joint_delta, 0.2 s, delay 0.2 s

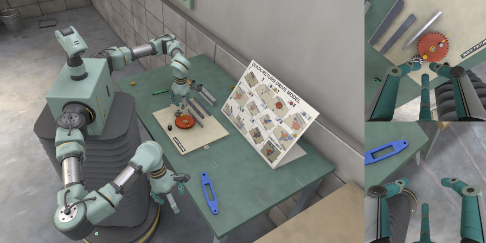R joints 83 75 -73 129 -143 117 -40, 421 -394 134, 30 -15 -94, -60 -79 -7, 75, tips 0 -46 147, 39 23 146, -39 22 146. L joints 87 40 -80 119 -132 124 -33, 426 169 110, 1 2 -100, 36 -93 -2, 21, tips 0 18 146, 17 -9 147, -16 -9 146. Torso joints 368. Base. Camera 487 -923 1057, -4 71 -70, 100 4 -1

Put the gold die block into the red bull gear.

R499500500499501498499501t500500500i500500500m500500500 L502498499498501502499501t500500500i499500500m501500500 B501499494
